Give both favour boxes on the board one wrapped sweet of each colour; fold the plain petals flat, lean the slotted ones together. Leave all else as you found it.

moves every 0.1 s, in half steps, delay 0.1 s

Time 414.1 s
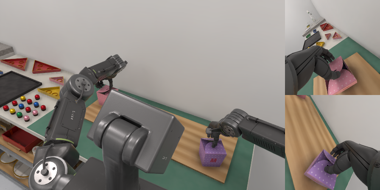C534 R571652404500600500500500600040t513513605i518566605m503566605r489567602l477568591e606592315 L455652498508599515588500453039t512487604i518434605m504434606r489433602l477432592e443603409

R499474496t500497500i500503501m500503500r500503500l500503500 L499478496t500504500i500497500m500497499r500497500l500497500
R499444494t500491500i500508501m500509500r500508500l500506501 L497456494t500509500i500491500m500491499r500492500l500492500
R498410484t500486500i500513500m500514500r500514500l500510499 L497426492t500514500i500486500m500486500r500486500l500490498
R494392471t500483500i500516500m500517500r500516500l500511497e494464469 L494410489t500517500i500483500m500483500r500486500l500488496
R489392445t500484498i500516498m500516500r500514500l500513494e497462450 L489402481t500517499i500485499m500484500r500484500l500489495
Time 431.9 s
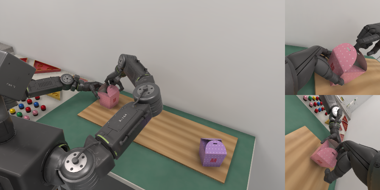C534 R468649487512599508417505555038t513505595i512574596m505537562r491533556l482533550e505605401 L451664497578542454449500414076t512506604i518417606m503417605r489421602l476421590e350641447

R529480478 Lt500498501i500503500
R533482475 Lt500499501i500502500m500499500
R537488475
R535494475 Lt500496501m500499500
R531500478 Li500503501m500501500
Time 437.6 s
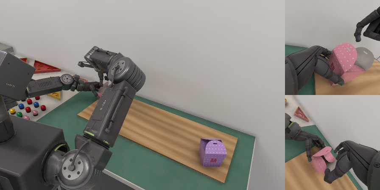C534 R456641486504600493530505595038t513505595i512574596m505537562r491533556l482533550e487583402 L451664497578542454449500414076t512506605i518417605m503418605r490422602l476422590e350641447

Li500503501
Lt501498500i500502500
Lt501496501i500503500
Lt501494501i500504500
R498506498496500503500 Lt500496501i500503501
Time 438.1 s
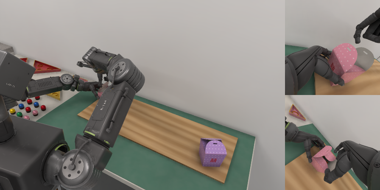C534 R455642486503600493535505593038t513505595i512574596m505537562r491533556l482533550e487584403 L451664497578542454449500414076t513507604i518418605m503418605r490422602l476422590e350641447

R494520501490500503500 Lt500497501i500502501
R483526508487500506500
R470524516 Lt500498500
R460514520 Lt500497501
R460508520 Lt500494501i500504500
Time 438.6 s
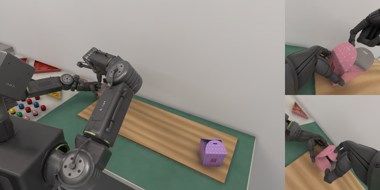C534 R452646488500599487535512593038t513505595i512574596m505537562r491533556l482533550e482589408 L451664497578542454449500414077t513507604i518417605m503418605r490422602l476422590e350641447

R470502514 Lt500495501i500503500
R481502509 Lt500496501
Lt500498501i500502501
hold
hold
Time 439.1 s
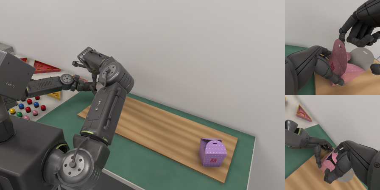C534 R446647491500599487535512593038t513505595i512574596m505537562r491533556l482533550e478591410 L451664497578542454449500414077t512507604i518417605m503418605r490422602l476422590e350641447

Lt500496501
R511500492 Lt500494501i500504500
R526502482 Lt500493501
R541510474 Lt500494501m500501500
R544524470e540494484 Lt500497501i500503501
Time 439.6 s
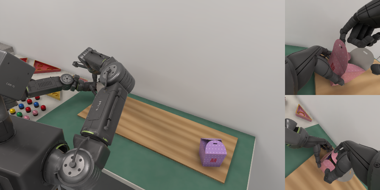C534 R449647490500599487535512593038t513505595i512574596m505537562r491533556l482533550e482590408 L451664497578542454449500414075t512505604i518417605m503418605r490422602l476422590e350641447

R539538475e535508491 Lt500498501
R526550482e530526500 Lt500498501i500502501
R513554490e521538509 Lt500498500
R505550495 Lt501496501i500503500
R501540496 Lt501494501i500504500
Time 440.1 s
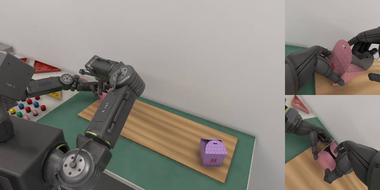C534 R455655486500599487535512593038t513505595i512574596m505537562r491533556l482533550e488593407 L451664497578542454449500414077t512507604i518417605m503418605r490422602l476422590e350641447

R499530496 Lt500495501
R499520492 Lt500497501i500502501
R496510486
R496500482e510510499 Lt500498501
R493494481e512510498 Li500502500m501500500
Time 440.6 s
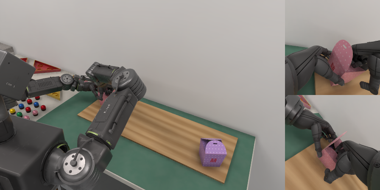C534 R455662485500599487535512593038t513505595i512574596m505537562r491533556l482533550e489596408 L451664497578542454449500414077t512507604i518417605m503418605r490422602l476422590e350641447

R496488484e510508499 Lt500495501i500504500m500501500
R499482492e504502499 Lt500493502
R502476498i501498500
R500472500 Lt501495501i499502501
R500474500 Lt501496501
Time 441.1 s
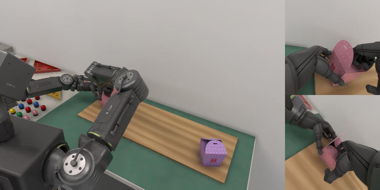C534 R454660483500599487535512593038t513505595i512575596m505537562r491533556l482533550e491596407 L451664497578542454449500414076t512507604i518418605m503418605r490422602l476422590e350641447

R500476498 Lt501498501i500502501m501500500
R502480498
hold
R500492498 Lt499495501i500503500m500501500
Lt499494501i500504500
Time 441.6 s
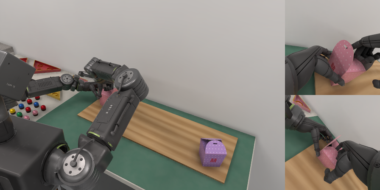C534 R454655483500599487535512593037t513505595i513573596m505537562r491533556l482533550e491594406 L451664497578542454449500414077t513507604i518417605m504418605r490422602l476422590e350641447

R500506498 Li500504501
R500520498 Lt500497501i500503501
R499532496
R499538496 Lt501498500i499502500
R501532496
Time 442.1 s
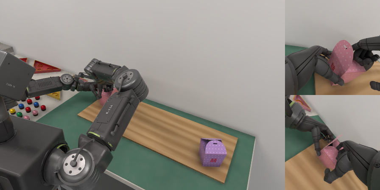C534 R454658483500599487535512593037t513505595i513573596m505537562r491533556l482533550e491596407 L451664497578542454449500414077t512507604i518417605m504418605r490422602l476422590e350641447

R501520496 Lt501497501i500503500
Li500502501
R500502498 Lt500498501
Ri500501500 Lm500499500
hold
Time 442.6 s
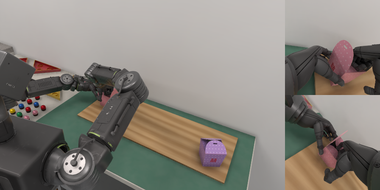C534 R454662483500599487535512593037t513505595i513573596m505536561r491533556l482533550e491598408 L451664497578542454449500414077t512507604i518417605m504418605r490422602l476422590e350641447

Ri499501500m500500502 Lt501494501i500504500m500501500
Lt501493501
hold
Rm500501502 Lt502496501
R502500500i500499500 Lt501498501i500502501
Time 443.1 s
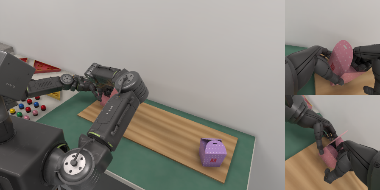C534 R454662483500599487535512593038t513505595i512574596m505536562r491533556l482533550e491598408 L451664497578542454449500414075t512505604i518418605m504418605r490422602l476422590e350641447

R505496503 Lt501499501
R507492507500502500500m499500502
R509486509 Li500502500m500499500
R509478509m500499500 Lm500500501
R507470505m500500499 Lt500494501i500504500m500501500
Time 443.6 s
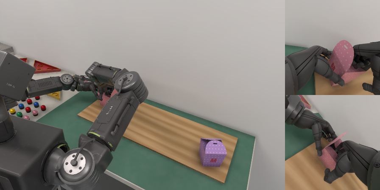C534 R455661484500599487536512593037t513505595i512573596m505537564r491533556l482533550e491598408 L451664497578542454449500414077t513507604i518417605m504418605r490422602l476422590e350641447

R506464501 Li500504501
R506458497m500500499e497480494 Lt500495501
R506454497 Lt500497501i500503501
R506452497 Lt500498500i500502500
R508458503504500497500
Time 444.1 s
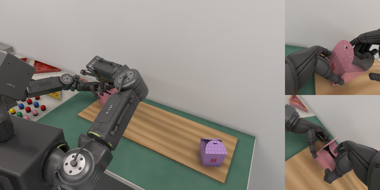C534 R456654485500599487536512593037t513505595i512573596m505536563r491533556l482533550e491595407 L451664497578542454449500414076t513506604i518418605m504418605r490422602l476422590e350641447

R514468512513498494500 Lt500498500m500499500
R517480522525498491500
R520490528531498488500 Lt500499501i500501501
R522496531535498487500
R522502531535498487500
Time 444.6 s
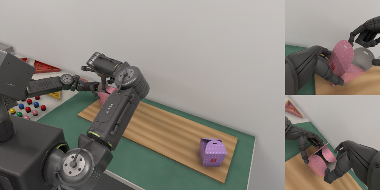C534 R460647490506600500535498594037t513505595i512573596m505536563r491533556l482533550e492592405 L451664497578542454449500414077t512507604i518417605m504417605r490422602l476422590e350641447

R520508530535498487500e502504500 Lm500501500
R518512526531498490500e498504502 Lt500494501i500504500
R515512522525498491500e499508504 Lt500493501m500502500
R510510517519498493500
R507508509514500496500 Lt500496501i500503501r500501500
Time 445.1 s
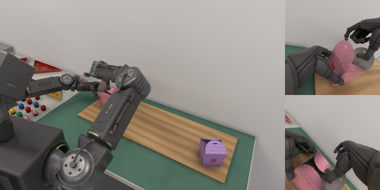C534 R464649497514596523532474591037t513505595i512573596m505536563r491533556l482533550e492593405 L451664497578542454449500414075t512505604i518417605m504418605r490422602l476422590e350641447

R505504503 Lt500498501m500501500
Lt500499501i500503501
Li500502500
hold
hold
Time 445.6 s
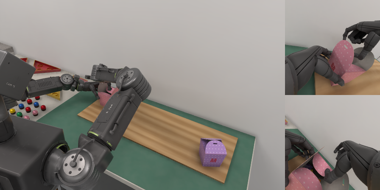C534 R465650499515595527532469590037t513505595i512573596m505536563r491533556l482533550e493593405 L451664497578542454449500414077t512507604i518417605m504418605r490423602l476422590e350641447

R501516496504500497500 Lt500498500
R501532496508500497500
R501546496
R501546496
R499540496 Lm500500501
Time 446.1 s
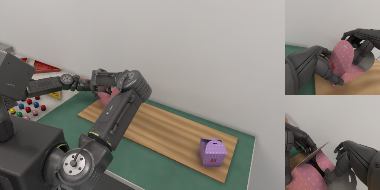C534 R465656498516594530532466589037t513505595i512573596m505536563r491533556l482533550e493597406 L451664497578542454449500414076t512507604i518417605m504418605r490423602l476422590e350641447

R500530498e493516509
R503518504 Li500501501
R507506507
R510496511
R510488511 Lm500500499
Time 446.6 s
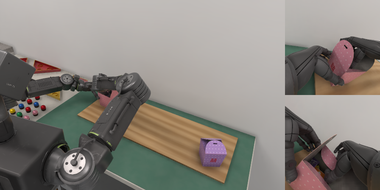C534 R466661499516594530532466589037t513505595i512573596m505536563r491533556l482533550e493599407 L451664497578542454449500414077t512506604i518417605m504418606r490423602l476422590e350641447

R505482505 Li500502500
R500478498
R497476494
R497474494
R499472496
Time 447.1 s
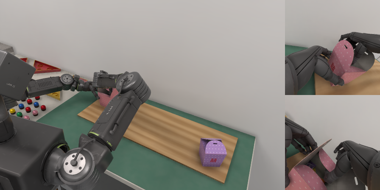C534 R466657500517594530532466589037t513505595i512573596m505536563r491533556l482533550e493598407 L451664497578542454449500414076t512507604i518417605m504417605r490423602l476422590e350641447

R502472498
R504476499
R505478503
R505482503
R503486504
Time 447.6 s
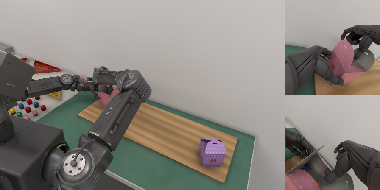C534 R467652501517594530532466589037t513505595i512573596m505536563r491533556l482533550e493596406 L451664497578542454449500414076t512507604i518417605m504417605r490423602l476422590e350641447

hold
hold
hold
hold
hold
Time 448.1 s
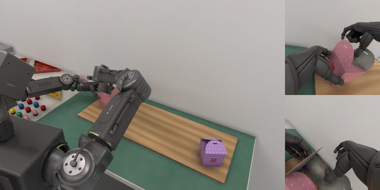C534 R467651501516594530532466589037t513505595i512573596m505536563r491533556l482533550e493595406 L451664497578542454449500414076t512507604i518417605m504417605r490423602l476422590e350641447

R501496496
R499492494
R496488488e496490499
R492486485
R487486480
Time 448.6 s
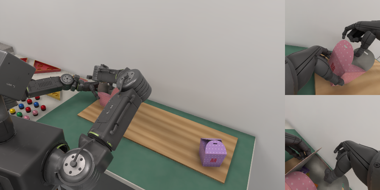C534 R467650501517594530532466589037t513505595i512573596m505536563r491533556l482533550e493595406 L451664497578542454449500414076t512507604i518417605m504417605r490423602l476422590e350641447

R485488476490500503500
R482490472481500507500
R482492468471502510500
R479492464465502513500
R477494463463502513500
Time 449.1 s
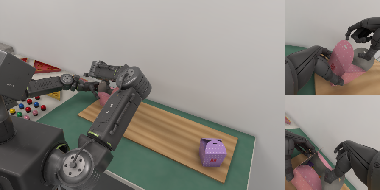C534 R463648494512598516534480592037t513505595i512573596m505536563r491533556l482533550e492591404 L451664497578542454449500414076t512507604i518417605m504417605r490423602l476422590e350641447

R475498463464502515500
R475504463466502515500e487502508
R477508465467500512500
R484508472473500510500
R489508479481500507500
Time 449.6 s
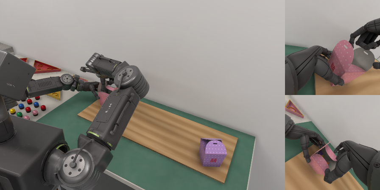C534 R458648487503600493535505593037t513505595i512573596m505536563r491533556l482533550e491591405 L451664497578542454449500414076t512507604i518417605m504417605r490423602l476422590e350641447

hold
hold
hold
R500498498
hold
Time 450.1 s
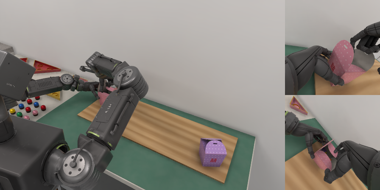C534 R456649485501599487535512593037t513505595i512573596m505536563r491533556l482533550e490592406 L451664497578542454449500414076t512507604i518417605m504417605r490423602l476422590e350641447

hold
hold
hold
hold
hold
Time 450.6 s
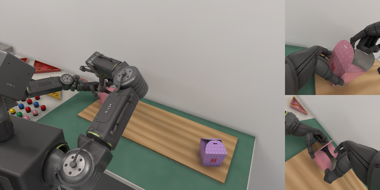C534 R456649485501599487535512593037t513505595i512573596m505536563r491533556l482533550e490592406 L451664497578542454449500414076t512507604i518417605m504417605r490423602l476422590e350641447

hold
hold
R502516502500502500500
R505534507
R507550509
